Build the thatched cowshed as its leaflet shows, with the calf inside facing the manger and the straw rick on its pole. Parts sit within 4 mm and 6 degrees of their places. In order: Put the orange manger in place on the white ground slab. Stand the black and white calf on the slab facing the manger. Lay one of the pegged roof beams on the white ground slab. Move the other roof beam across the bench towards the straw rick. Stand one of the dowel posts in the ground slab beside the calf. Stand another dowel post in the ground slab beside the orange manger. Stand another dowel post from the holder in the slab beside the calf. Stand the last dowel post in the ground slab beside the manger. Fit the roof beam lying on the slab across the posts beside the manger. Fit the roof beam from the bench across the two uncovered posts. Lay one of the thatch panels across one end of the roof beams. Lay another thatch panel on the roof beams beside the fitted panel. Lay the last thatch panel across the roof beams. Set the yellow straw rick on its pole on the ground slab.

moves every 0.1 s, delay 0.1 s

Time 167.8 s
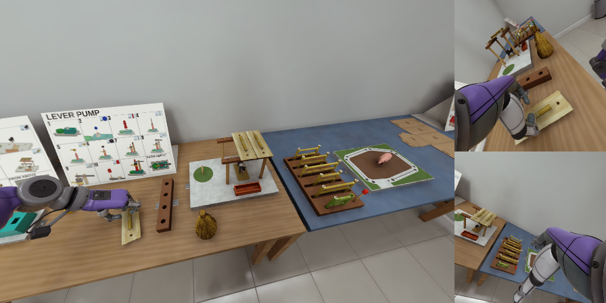C545 R598515278500600500500500600096t515488623i521606624m504606625r487607622e624528222 L413624300500600500411500455012t517472607i518434608m506456574r490460566e373534235 E500545

L500516500
L500510500
hold
L500500500
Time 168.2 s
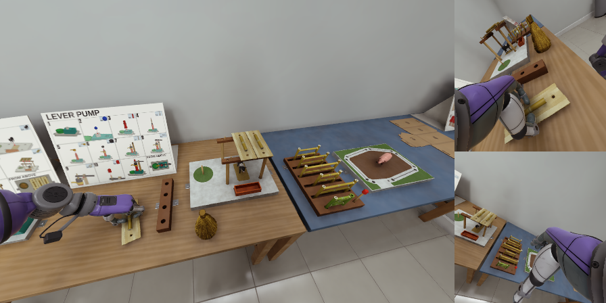C545 R598515278500600500500500600096t515488623i521606624m504606625r487607622e624529222 L413631300500600500411500455012t517472607i518434608m506456574r490460566e374537238 E500545

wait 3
Lt500496500i500505500
hold
Li500505500
Lt500498500i500505500
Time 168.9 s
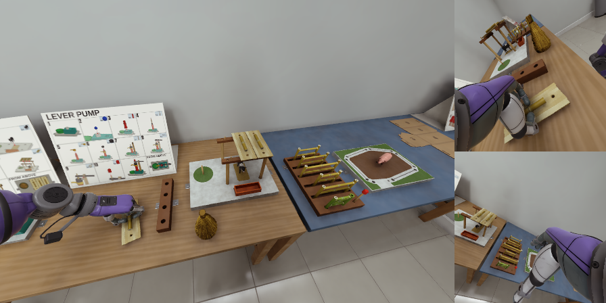C545 R598515278500600500500500600096t515488623i521606624m504606625r487607622e624528222 L413631300500600500411500455007t517469607i518438608m506456574r490460566e374537238 E500545

Lt500498500i500505500
Lt500498500i500505500
Lt500497500i500505500
Lt500500499i500501499
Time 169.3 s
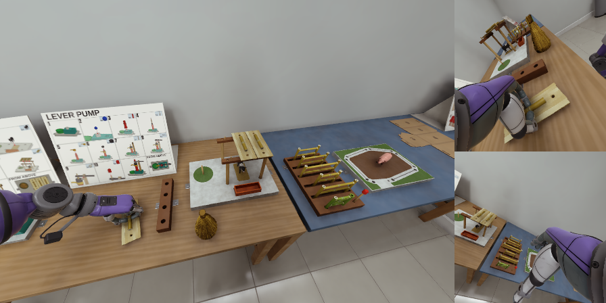C545 R598515278500600500500500600096t515488623i521606624m504606625r487607622e624528222 L413631300500600500411500455002t517467607i518443608m506456574r490460566e374537238 E500545

Lt501498498i501503498m500500498r500500498
Li501503497m500500497r500500497
Lt501496498i501504498m500500497
Lm500500497r500500497
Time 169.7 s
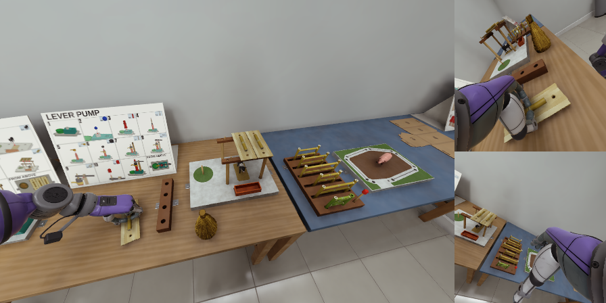C545 R598515278500600500500500600096t515488623i521606624m504606625r487607622e624529222 L413631300500600500411500455001t518466606i519444608m507456572r490460564e374537238 E500545

Lm500500497r500500497
Lm500500497
Lm500500497r500500497
L500495500
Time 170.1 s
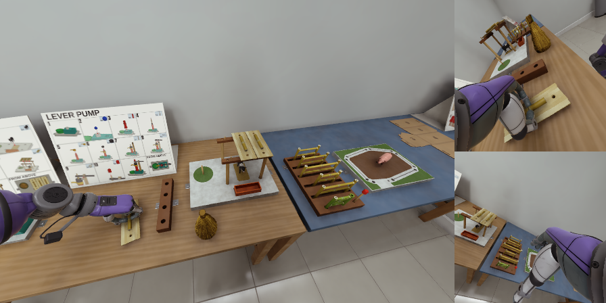C545 R598515278500600500500500600096t515488623i521606624m504606625r487607622e624528222 L413631300500600500411500455001t518466606i519444608m507456568r490460560e374537238 E500545

L501485500m500500497r500499498
L504472503500501500500
L509462506500503500500
L519460511500504500500t500497499m500499499r500499499
